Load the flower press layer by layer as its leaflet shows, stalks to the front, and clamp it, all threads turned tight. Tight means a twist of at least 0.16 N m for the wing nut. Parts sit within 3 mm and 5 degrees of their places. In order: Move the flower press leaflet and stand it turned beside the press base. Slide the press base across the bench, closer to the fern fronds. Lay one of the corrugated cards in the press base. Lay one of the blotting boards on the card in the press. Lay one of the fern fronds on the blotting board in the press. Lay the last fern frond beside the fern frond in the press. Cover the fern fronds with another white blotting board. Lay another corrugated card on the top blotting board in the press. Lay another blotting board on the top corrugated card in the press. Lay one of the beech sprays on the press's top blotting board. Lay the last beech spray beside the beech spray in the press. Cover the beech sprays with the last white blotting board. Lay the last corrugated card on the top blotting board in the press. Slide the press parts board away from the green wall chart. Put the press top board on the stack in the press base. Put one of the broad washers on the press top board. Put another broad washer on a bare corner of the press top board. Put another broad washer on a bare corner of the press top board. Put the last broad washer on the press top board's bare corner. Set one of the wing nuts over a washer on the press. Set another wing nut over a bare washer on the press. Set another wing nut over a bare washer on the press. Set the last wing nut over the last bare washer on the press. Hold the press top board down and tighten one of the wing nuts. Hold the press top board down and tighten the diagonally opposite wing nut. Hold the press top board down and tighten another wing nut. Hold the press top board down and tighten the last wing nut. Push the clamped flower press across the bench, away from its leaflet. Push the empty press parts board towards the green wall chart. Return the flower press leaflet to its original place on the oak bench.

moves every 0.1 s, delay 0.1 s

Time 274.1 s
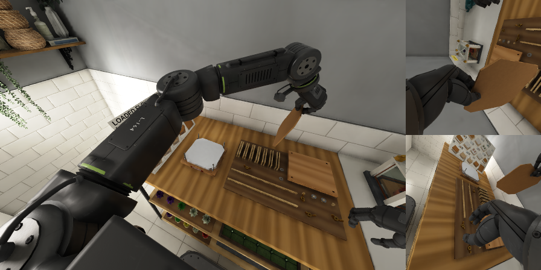C543 R605605272500600500447500585030t513518605i519561605m505560606r491534555l482533550e621559179 L581568351522576561420478556000t513468604i520457605m506456604r492465547l482464543e479540328 E526543

L435537495524524510500
L435538495524524510500
L434539495524523510500
L434539496524523510500
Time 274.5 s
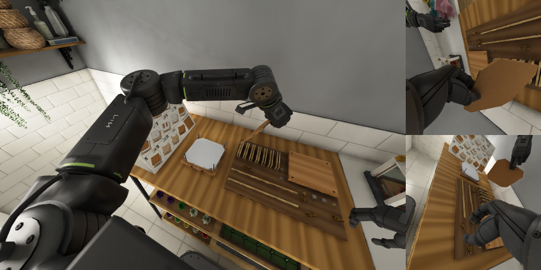C543 R605605272500600500447500585030t513518605i519561605m505560606r491534555l482533550e621559179 L559579350534558574441452565000t513468604i520457605m506456604r492465547l482464543e456543333 E526543

L434538496524523510500
L434538496524524510500
L434538496524524510500e438513485
L434537497524523510500
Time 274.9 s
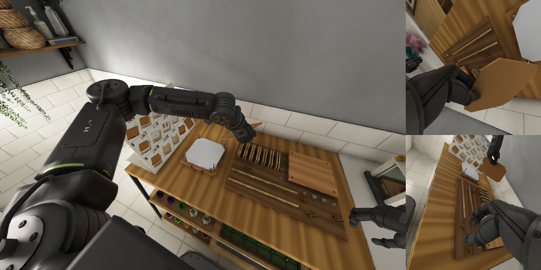C543 R605605272500600500447500585030t513518605i519561605m505560606r491534555l482533550e621559179 L537592349550539577467427559000t513468604i520457605m506456604r492465547l482464543e433549330 E526543

L435537497525523510500
L435537497525523510500
L437536497524523509500
L439534497523522509500
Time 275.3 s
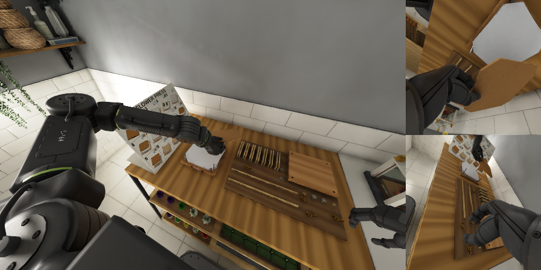C543 R605605272500600500447500585030t513518605i519561605m505560606r491534555l482533550e621559179 L514605349568523569491408539000t513468604i520457605m506457604r492465547l482464543e411555319 E526543

L448529497519518508500
L461521498515514506500
L476513499509509504500
Li498510496m498509495r500499499
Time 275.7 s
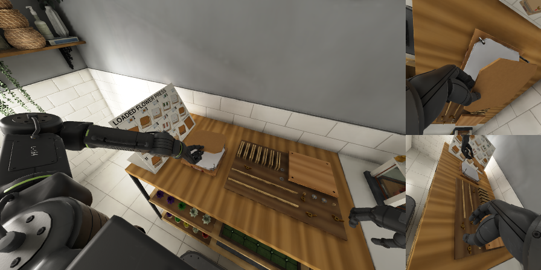C543 R605605272500600500447500585030t513518605i519561605m505560606r491534555l482533550e622559179 L498614348581515557506402518000t513468604i520457605m506457604r492465547l482464543e398558307 E526543

L496502499
hold
hold
Lm500508496
